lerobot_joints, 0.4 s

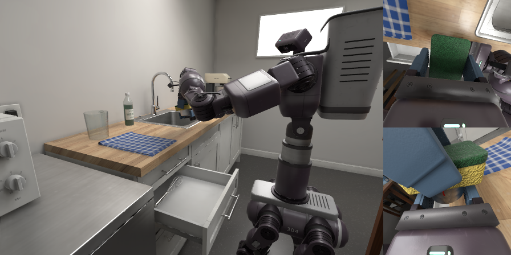R joints 53 20 -49 73 -43 40 -72, 624 128 411, 0 100 0, 97 0 -25, 61. L joints 62 36 -38 96 57 -108 55, 638 128 465, 18 2 -98, 1 -100 -1, 72. Torso joints 267. Camera 110 1136 643, 41 -87 -26, -90 -43 1
{"right_j1.pos": 53.5, "right_j2.pos": 19.8, "right_j3.pos": -49.4, "right_j4.pos": 73.0, "right_j5.pos": -43.0, "right_j6.pos": 39.8, "right_j7.pos": -72.5, "right_grip.pos": 65, "left_j1.pos": 62.0, "left_j2.pos": 36.1, "left_j3.pos": -38.2, "left_j4.pos": 96.0, "left_j5.pos": 57.5, "left_j6.pos": -108.1, "left_j7.pos": 55.1, "left_grip.pos": 77, "t1.pos": 267.4}

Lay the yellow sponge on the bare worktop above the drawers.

{"right_j1.pos": 53.5, "right_j2.pos": 19.8, "right_j3.pos": -49.4, "right_j4.pos": 72.8, "right_j5.pos": -42.9, "right_j6.pos": 39.9, "right_j7.pos": -72.2, "right_grip.pos": 55, "left_j1.pos": 69.4, "left_j2.pos": 41.6, "left_j3.pos": -43.7, "left_j4.pos": 97.4, "left_j5.pos": 67.2, "left_j6.pos": -106.2, "left_j7.pos": 57.5, "left_grip.pos": 69, "t1.pos": 267.8}
